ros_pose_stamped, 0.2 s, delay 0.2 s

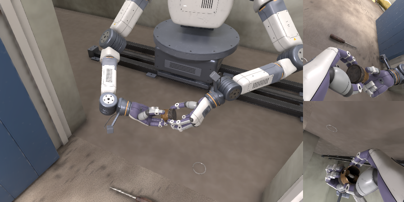R 565 -42 168, 0 92 38, -29 37 -88, 42, tips 16 18 124, 24 75 125, 6 75 126, -10 43 56, -22 41 51. L 565 -12 182, -3 -93 -38, -96 -8 27, 44, tips 15 -16 124, 24 -75 125, 6 -76 125, -10 -40 66, -21 -39 59. Base. Camera 1116 51 746, -72 -19 -67, -26 97 1
right_pose: {position: {x: 0.5651, y: -0.0418, z: 0.1681}, orientation: {x: -0.550, y: 0.082, z: 0.120, w: 0.823}}
right_gripper: {position: 0.0424}
right_thumb: {thumb_x: 0.0159, thumb_y: 0.0176, thumb_z: 0.1244}
right_index: {index_x: 0.0241, index_y: 0.0745, index_z: 0.1252}
right_middle: {middle_x: 0.0063, middle_y: 0.0754, middle_z: 0.1256}
right_ring: {ring_x: -0.0098, ring_y: 0.0434, ring_z: 0.0557}
right_little: {little_x: -0.0218, little_y: 0.0415, little_z: 0.0510}
left_pose: {position: {x: 0.5652, y: -0.0116, z: 0.1818}, orientation: {x: 0.659, y: -0.504, z: 0.326, w: 0.453}}
left_gripper: {position: 0.0442}
left_thumb: {thumb_x: 0.0149, thumb_y: -0.0163, thumb_z: 0.1243}
left_index: {index_x: 0.0239, index_y: -0.0752, index_z: 0.1255}
left_middle: {middle_x: 0.0059, middle_y: -0.0756, middle_z: 0.1251}
left_ring: {ring_x: -0.0099, ring_y: -0.0402, ring_z: 0.0659}
left_little: {little_x: -0.0212, little_y: -0.0392, little_z: 0.0593}
base: {forward: 0.0000, left: 0.0000, turn_left: 0.000}

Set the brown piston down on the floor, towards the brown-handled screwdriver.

right_pose: {position: {x: 0.5651, y: -0.0419, z: 0.1685}, orientation: {x: -0.550, y: 0.082, z: 0.119, w: 0.823}}
right_gripper: {position: 0.0276}
right_thumb: {thumb_x: 0.0181, thumb_y: 0.0406, thumb_z: 0.1194}
right_index: {index_x: 0.0223, index_y: 0.0629, index_z: 0.1227}
right_middle: {middle_x: 0.0062, middle_y: 0.0648, middle_z: 0.1229}
right_ring: {ring_x: -0.0099, ring_y: 0.0430, ring_z: 0.0557}
right_little: {little_x: -0.0213, little_y: 0.0411, little_z: 0.0514}
left_pose: {position: {x: 0.5648, y: -0.0119, z: 0.1818}, orientation: {x: 0.659, y: -0.504, z: 0.326, w: 0.454}}
left_gripper: {position: 0.0267}
left_thumb: {thumb_x: 0.0160, thumb_y: -0.0369, thumb_z: 0.1203}
left_index: {index_x: 0.0227, index_y: -0.0636, index_z: 0.1232}
left_middle: {middle_x: 0.0060, middle_y: -0.0652, middle_z: 0.1224}
left_ring: {ring_x: -0.0098, ring_y: -0.0400, ring_z: 0.0591}
left_little: {little_x: -0.0208, little_y: -0.0394, little_z: 0.0540}
